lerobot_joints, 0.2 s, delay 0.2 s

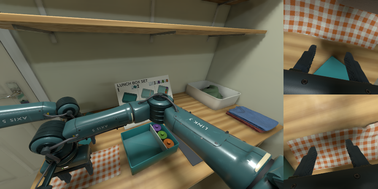R joints 86 -11 -92 88 -94 89 -84, 321 150 88, 0 0 -100, -6 100 0, 61. L joints 103 39 -111 106 -84 75 68, 443 158 89, 1 0 -100, -7 100 0, 60. Torso joints 327. Base. Camera 117 -24 500, 84 -22 -49, -26 -97 0
{"right_j1.pos": 86.3, "right_j2.pos": -11.2, "right_j3.pos": -91.6, "right_j4.pos": 88.2, "right_j5.pos": -93.8, "right_j6.pos": 89.1, "right_j7.pos": -83.9, "right_grip.pos": 55, "left_j1.pos": 102.9, "left_j2.pos": 39.4, "left_j3.pos": -110.9, "left_j4.pos": 106.3, "left_j5.pos": -84.2, "left_j6.pos": 75.0, "left_j7.pos": 68.3, "left_grip.pos": 54, "t1.pos": 326.9, "forward.pos": 0.0, "left.pos": 0.0, "turn_left.pos": 0.0}

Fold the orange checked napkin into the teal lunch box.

{"right_j1.pos": 81.0, "right_j2.pos": -11.5, "right_j3.pos": -97.6, "right_j4.pos": 85.4, "right_j5.pos": -98.6, "right_j6.pos": 83.6, "right_j7.pos": -84.9, "right_grip.pos": 58, "left_j1.pos": 96.3, "left_j2.pos": 38.0, "left_j3.pos": -113.7, "left_j4.pos": 105.5, "left_j5.pos": -90.9, "left_j6.pos": 69.3, "left_j7.pos": 70.0, "left_grip.pos": 58, "t1.pos": 327.0, "forward.pos": 0.0, "left.pos": 0.0, "turn_left.pos": 0.0}
